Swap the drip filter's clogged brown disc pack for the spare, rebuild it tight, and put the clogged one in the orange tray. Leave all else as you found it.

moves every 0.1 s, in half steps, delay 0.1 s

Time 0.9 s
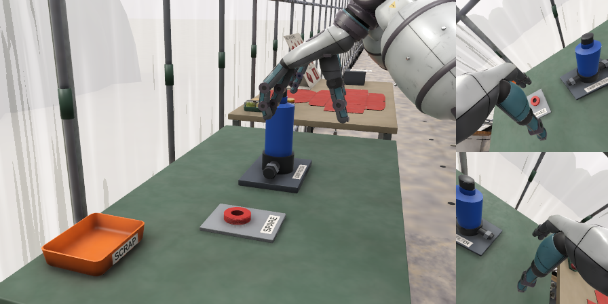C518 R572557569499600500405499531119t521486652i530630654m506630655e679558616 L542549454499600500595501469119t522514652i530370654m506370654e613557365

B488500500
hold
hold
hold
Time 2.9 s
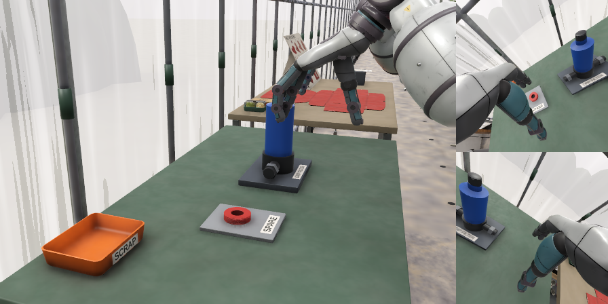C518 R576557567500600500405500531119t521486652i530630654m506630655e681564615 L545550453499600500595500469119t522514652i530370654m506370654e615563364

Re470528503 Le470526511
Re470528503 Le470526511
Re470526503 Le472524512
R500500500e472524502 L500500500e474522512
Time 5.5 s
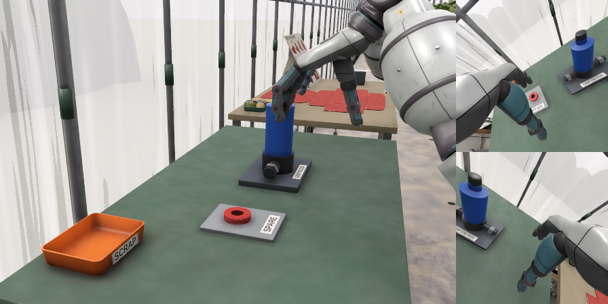C518 R576558567500600500405500531119t521486652i530630654m506630655e668577616 L545550453500600500595500469119t522514652i534371654m509370654e602573367

hold
Le503488487
hold
hold
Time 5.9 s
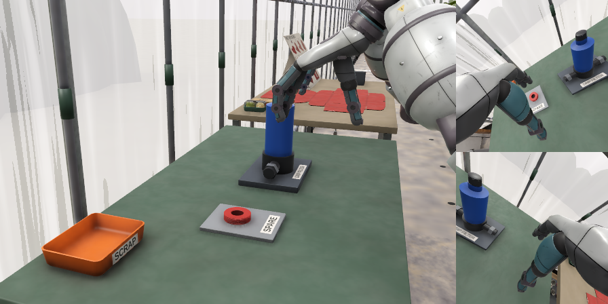C518 R576557567500600500405500531119t521486652i530630654m506630655e668577616 L545550453500600500595500469119t522514652i534371654m509370654e602567361

hold
L499496513500506500500t500497501i500506501m500503500e492482494
L496490528500512500500t500494501i500510501m500507500e483462489
L492482545500520500500t500490501i500512500m500510500e470448494
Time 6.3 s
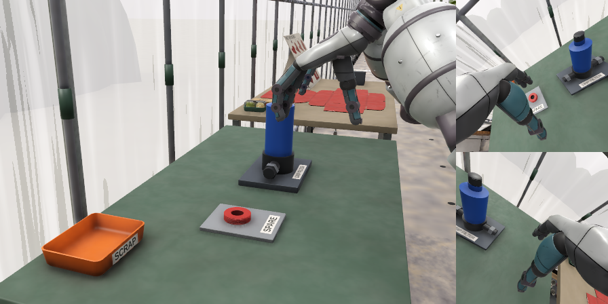C518 R576557567500600500405500531119t521486652i530630654m506630655e668577616 L545550454500600500595500467119t522513652i534372654m509370654e602565360

L489478562500526500500t500489501i500510500m500511500e461460517
L487474572500532500500t500489500i500510500m500511500e455480545
L487472581502534500500t500490500i500510500m500511500
L486472583502536500500t500490500i500511500m500511500
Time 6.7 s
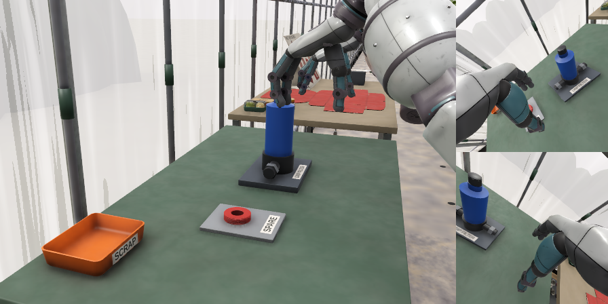C518 R576557567500600500405500531119t521486652i530630654m506630655e668577616 L543544468500600499586500448091t522499654i533389655m509385654e594557364

L488472583502536500500t500489500i500511500m500511500
L488474583502536500500t500489500i500511500m500511500
L488478583502536502500t500490500i500505500m500511500
L486486583502536502500t500491500i500505500m500505500
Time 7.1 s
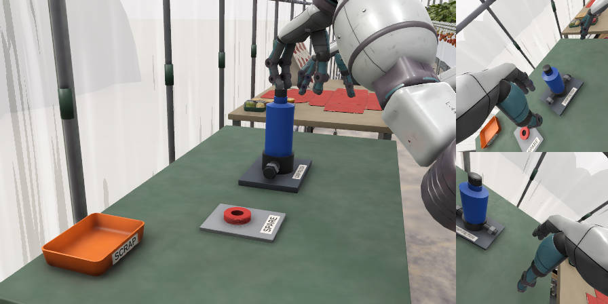C518 R576557567500600500405500531119t521486652i530630654m506630655e668577616 L540539485500600499569499428065t522486653i533402655m509399654e584556380

L486492583500534500500t500498500i500504500m500505500
L486496585500534500500t500498500m500504500
L488498585502534500500t500497500
L489500580502534500500t500494499i500503499m500502499
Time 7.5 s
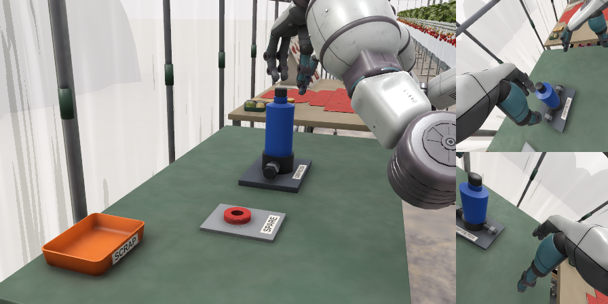C518 R576557567500600500405500531119t521486652i530630654m506630655e668577616 L537537503500600499548499412054t522481654i533407655m509406654e577554396

L487500572502530502500t500499500i501500500m501500500
L490500556500522502500t500499500i500501500m500501500
L494500536500514500500i500499500m500500501
L498500517502508500500
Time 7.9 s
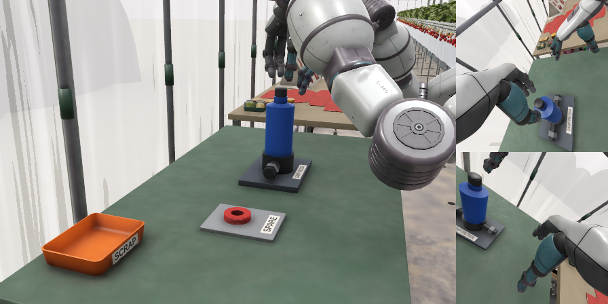C518 R576558567500600500405500531119t521486652i530630654m506630655e668577616 L535537516500600499532499405050t522478653i534408654m509407654e573552409

Li500499500
hold
L502500500
L500502500t500498500i500501500m500503500
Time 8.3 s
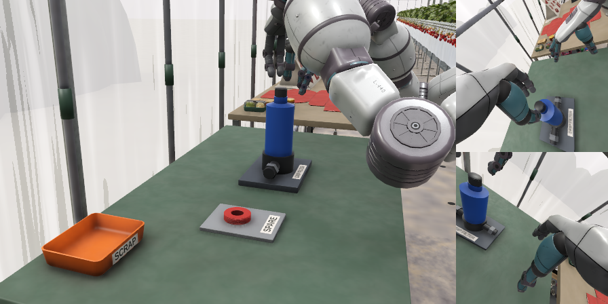C518 R576557567500600500405500531119t521486652i530630654m506630655e668577616 L535537518500600500528500404050t522477653i534407654m509407655e572552411

L500512500m500502499
L498524500t500490499i500504500m500505499
L498536500t500498500i500502500m500501500
L498542500t500494499i500502500m500503500
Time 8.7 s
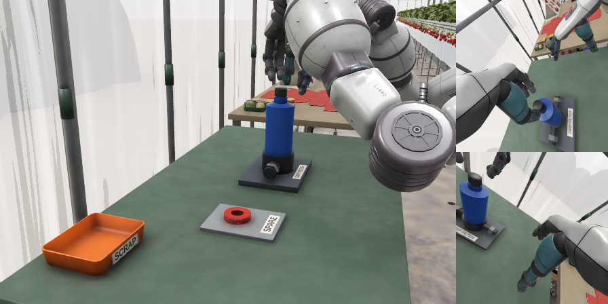C518 R576557567500600500405500531119t521486652i530630654m506630655e668577616 L535540518500600500528500404045t522474653i534408654m509410654e573554411

L500538500t499503500m500499500
L502530500500502500500t500502500
L500514500500516502500m500499500
L500506500500534502500
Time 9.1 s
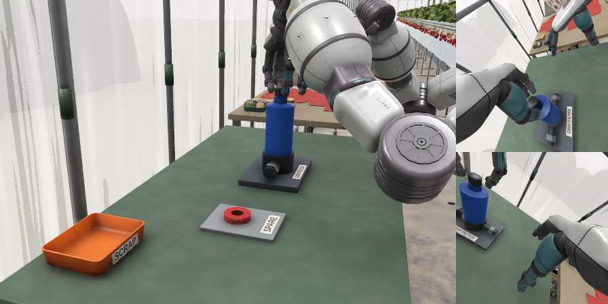C518 R576557567500600500405500531119t521486652i530630654m506630655e668577616 L535548518500600500527500404042t521473653i534410654m509410654e575558409

L500500500500564500500
L500500500498588498500
L498498500500600498500
L498500502500604498500e470434550
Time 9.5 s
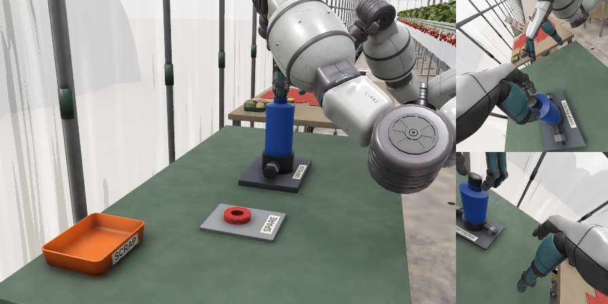C518 R576557567500600500405500531119t521486652i530630654m506630655e668577616 L535548518499600500477499403043t522473653i534410654m509410654e573556413

L500498502500606500500e461392529
L500496500500600500500t500499500i500501500m500501500e461372525
L498496498498580498500t500495500i500504500m500505500e473390526
L498498500498556498500t500492500i500508500m500508500e483420526
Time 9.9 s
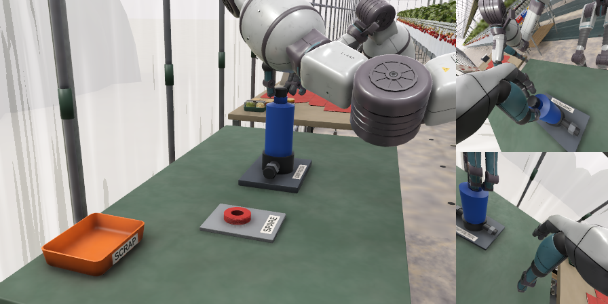C518 R576558567500600500405500531119t521486652i530630654m506630655e668577616 L535549518499600501418500443042t522473653i534411654m509411654e566537421

L498498500498530498500t500490500i500510500m500510500
Lt500490500i500511500m500511500
L500500498500502500500t500490500i500510500m500510500
Lt501490497i499505498m500503498
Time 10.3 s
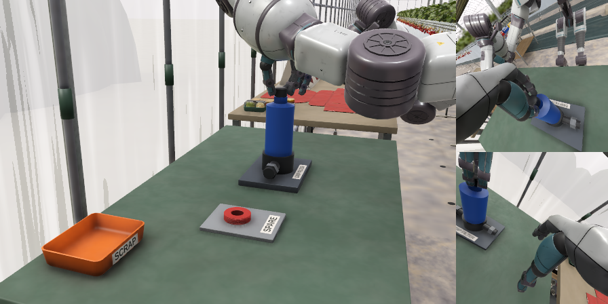C518 R576558567500600500405500531119t521486652i530630654m506630655e668577616 L534548518500600500408500460024t522465654i534419655m509422655e564527425

Lt502476491i498511495m499509494
L500502498500496500500t505461482i497518492m499516490e500494490
L502500500500484500500t504468487i497516494m499513493e500486473
L504498499500466500500t503475491i498513496m500510496e501482451
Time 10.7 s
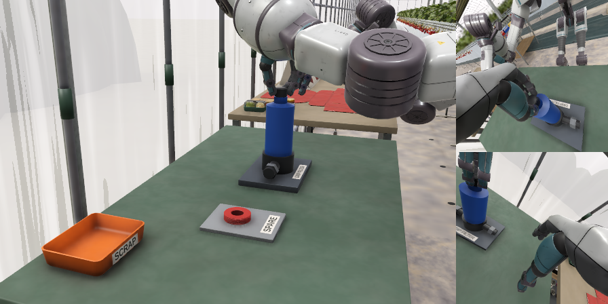C518 R576558567500600500405500531119t521486652i530630654m506630655e668577616 L534548518500600500409500458021t521462652i534420654m508422653e564526424

L504498499500434500500t504471489i497515495m500512495
L504500499500406500500t505466486i497517494m500514494
L504500499502394502500t506462484i497519494m499516493
L504500499502394502500
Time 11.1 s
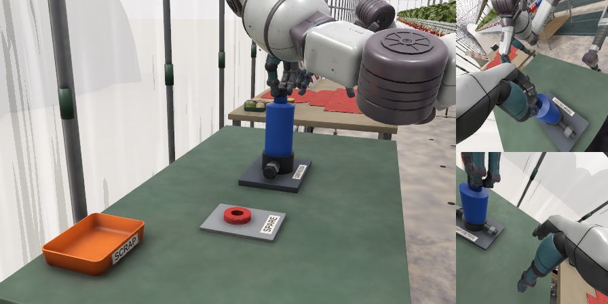C518 R576558567500600500405500531119t521486652i530630654m506630655e668577616 L534548518500600498434499425021t521463652i534421654m509423653e565526410

L502500500502400502500
L502500502502406502500i497519493
L502500502502410502500
L503500503502414502500e510468461
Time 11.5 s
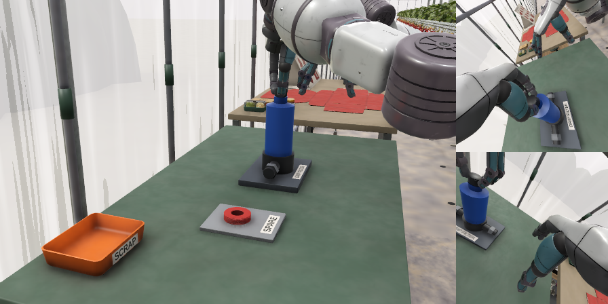C518 R576557567500600500405500531119t521486652i530630654m506630655e668577616 L535548518500600499509499400021t521463652i534421654m508423653e570526393

L501500504502416502500
L501500504500416502500e499472494
L500502502500414502500
L499502504500410502500
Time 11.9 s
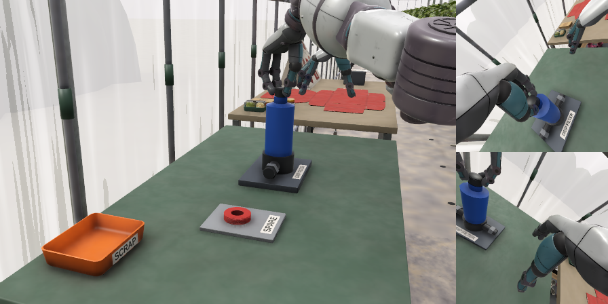C518 R576557567500600500405500531119t521486652i530630654m506630655e668577616 L535548518500600499564499424020t521463652i533421654m508423653e571520388

L499502504500402502500e480484558
L499500504498396502500
L497500505498392502500
L497500505498394502500e478494605
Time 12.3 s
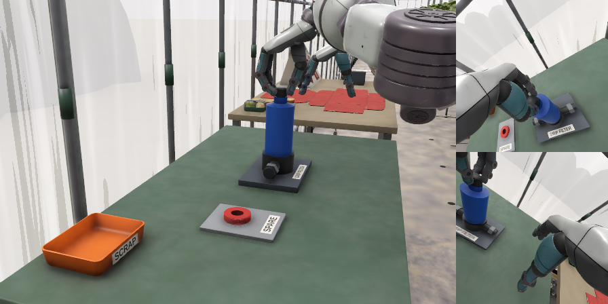C518 R576557567500600500405500531119t521486652i530630654m506630655e668577616 L535548518501600501599500484020t521463652i533421654m508423653e567517398

L497500503497408503500e484476592
L497500503496424501500e488430574
L497500503498430500500e495386559
Re500498500 L497500503498424500500e502360565
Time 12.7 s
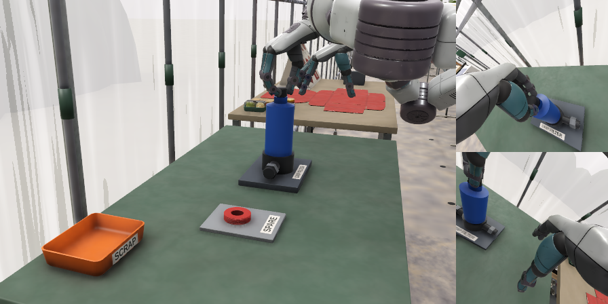C518 R576558567500600500405500531119t521486652i530630654m506630655e668577616 L535548518500600501589499545020t520463652i533421654m508423653e564511416

Re500498502 L496500501498414500500e513360577
L496500501498406500500e520376588
L496500499498396500500e524398591
L496500499498402500500t504478493i498511497m500509497e527416584
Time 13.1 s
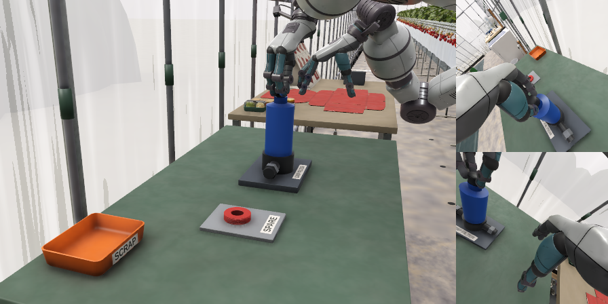C518 R576557567500600500405500531119t521486652i530630654m506630655e668577616 L535548518500600501545499589020t520463652i533421654m508423653e566484430

L496498499498424500500t500498500i500501500m500501500e525436564
L496498499498458500500t500501500i500499500m500499500e523446540
L496500499498498500500e521452520
L498500498500538500500t501500500i500499500e523442501
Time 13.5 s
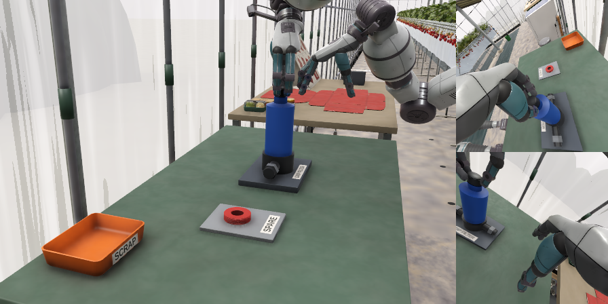C518 R576557567500600500405500531119t521486652i530630654m506630655e668577616 L535548518500600500502500600024t519465653i534420654m508422654e571470443

L498500498500574500500i500498500m500499500e521442473
L499500496500596500500t501503500i500495500m500496500
L499500496500602500500t501506499i500493500m501491500
L500500498500604500500t501507499m501491500
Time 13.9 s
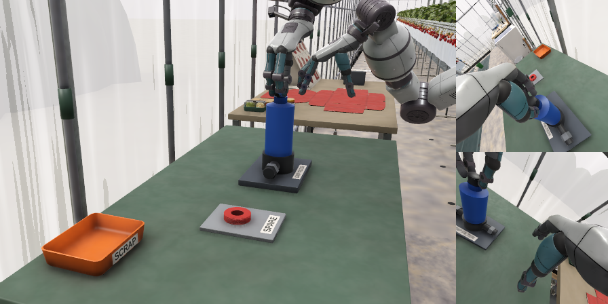C518 R576557567500600500405500531119t521486652i530630654m506630655e668577616 L535548518500600500546500589028t521467653i534418654m508420654e574459439

L500500500502604500500t501504500m501495500
L502500500502604500500t500501501m500499501e492536381
L500500500502602500500t500499501
L500502498502602500500
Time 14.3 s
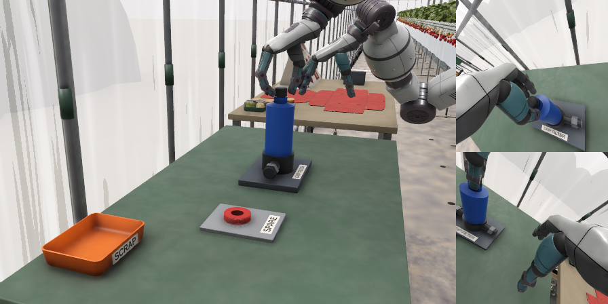C518 R576558567500600500405500531119t521486652i530630654m506630655e668577616 L535548518500600498597500524041t521473653i534412654m509412654e574461418

L498498500503604497500e509538385
L500500500503600497500
L500498500504588499500e511536420
L498500500503580497500
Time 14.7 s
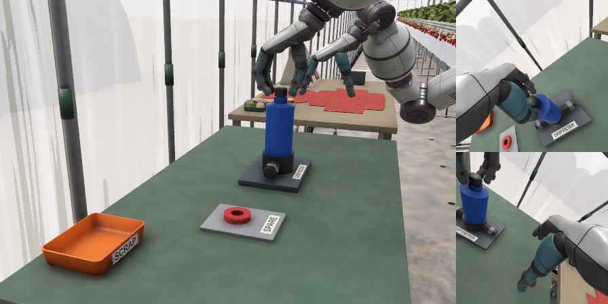C518 R576557567500600500405500531119t521486652i530630654m506630655e668577616 L535548518499600498588500453040t521472653i534412654m509412655e575469396

L498498500503574497500e505534456
L498500500503568497500
L498500500503566497500
L498500502503568497500e487566487
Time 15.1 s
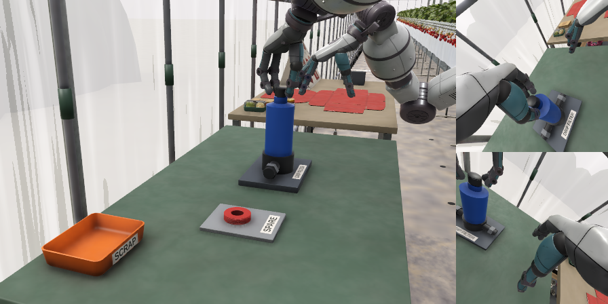C518 R576557567500600500405500531119t521486652i530630654m506630655e668577616 L535548518499600499552499415040t521472653i534412654m509412655e576476387

L498500500502568498500e483578496
L498500500501568496500
L500502502501572496500
L500498502501578496500e477554542
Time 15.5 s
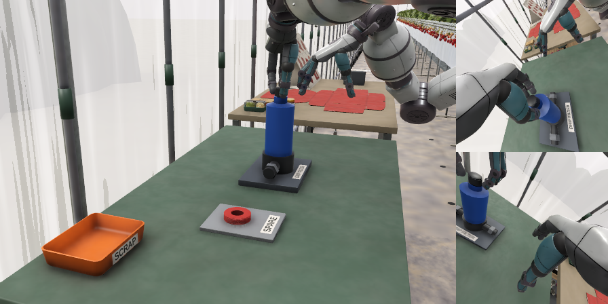C518 R576558567500600500405500531119t521486652i530630654m506630655e668577616 L535548518499600499505500400040t521472653i534412654m509412655e573490386

L500500502499584496500
L500500502500592498500e471536582
L500500502500600498500
L500498502497604497500e476512614
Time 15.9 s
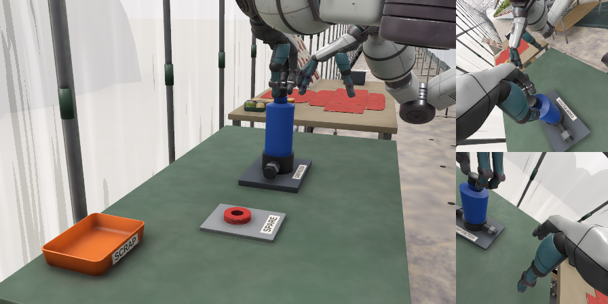C518 R576557567500600500405500531119t521486652i530630654m506630655e668577616 L535548518498600501445500417040t521472653i534412654m509412655e568500397

L500502502497598497500t500498500m500502500
L501496504498578498500t500494500i500504501m500506500
L502500502496554499500t500491500i500507501m500509500e494498565
L500498500496528499500t500490500i500510500m500505500
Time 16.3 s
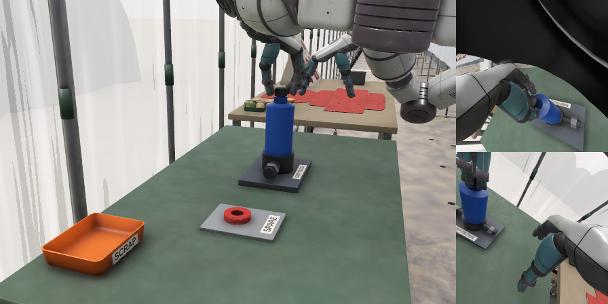C518 R576558567500600500405500531119t521486652i530630654m506630655e669576616 L535548518499600501406500466033t522469653i534414655m509416655e564502417

L500500500498510498500t500496500i500506500m500505500
Lt500502500i500506500m500504500
Lt501484495i499509497m500509496
L500500500498496500500t503469489i498515495m500514494
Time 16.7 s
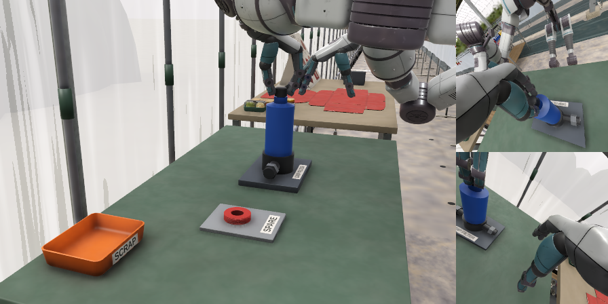C518 R576557567500600500405500531119t521486652i530630654m506630655e668577616 L535548518500600500404500473025t522466654i534421655m509421655e563502422

L500500500498482500500t504464487i497516494m499515493
L500498500500464500500t503467488i497515495m499513494
L502498498500434500500t503468489m499514494e508498426
L502500500500410500500t503470489i498515495m500513494e516488398
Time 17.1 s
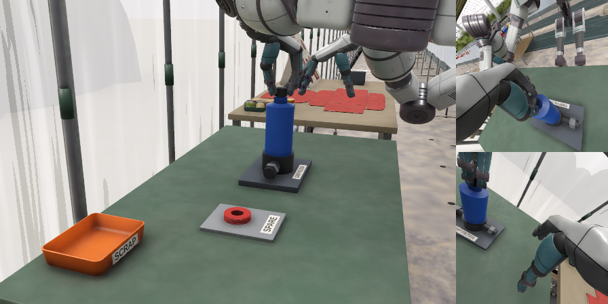C518 R576558567500600500405500531119t521486652i530630654m506630655e668577616 L535548518500600499410499456021t522463653i533422655m508423654e564502418

L502500500500398502500t503471490m500513495
L500500500502398502500t503472490i498514495m499512495e527478392
L500500500504404501500t503473491i498513496m499512495
L500500500502412502500i498512496
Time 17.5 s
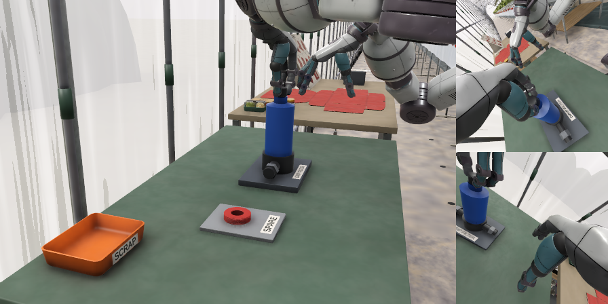C518 R576557567500600500405500531119t521486652i530630654m506630655e668577616 L535548518500600498462498408021t521464653i534422654m509422654e567498398

L500500500502420502500t503474492m500511496e525456445
L500500500502426502500
L500500500502430502500e521440475
L500502500500432502500t503475492
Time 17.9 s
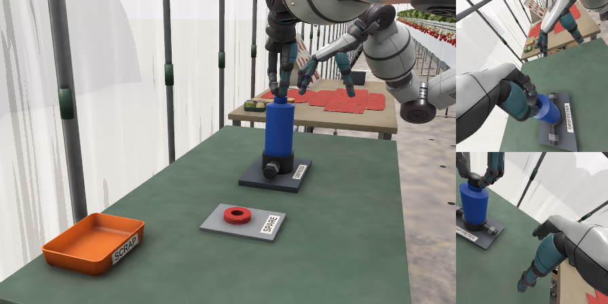C518 R576557567500600500405500531119t521486652i530630654m506630655e668577616 L535548518500600499518499402021t521464653i534422654m509422654e573489386

L500502500500432502500
L498502500500434502500e504476507
L498502500500430500500e493506514
L498502500500422500500
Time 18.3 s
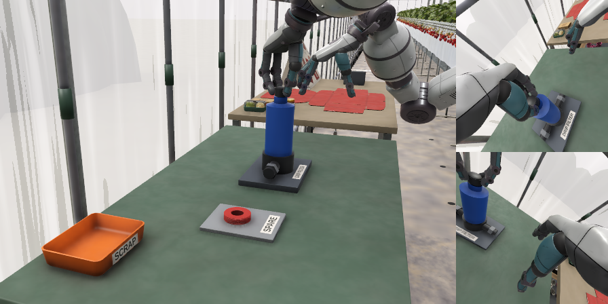C518 R576557567500600500405500531119t521486652i530630654m506630655e668577616 L535548518500600500557500418021t521464653i534422654m509422654e575480386

L498502500500416502500
L498502502498408502500
L498500500498400500500e483470588
L498500500496396501500
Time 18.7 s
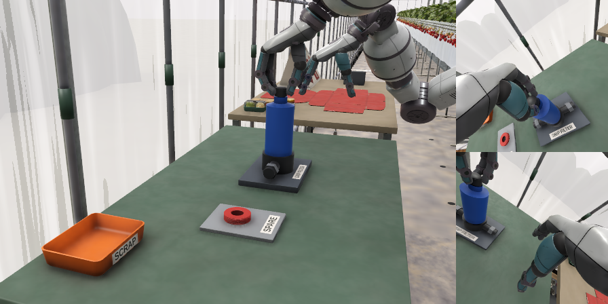C518 R576557567500600500405500531119t521486652i530630654m506630655e668577616 L535548518500600501596500473021t521464653i534422654m509422654e572479394

L498500500496396501500e484476612
L498500500496396501500
L498500500496396501500e493484614
L498502500496396501500e510450619
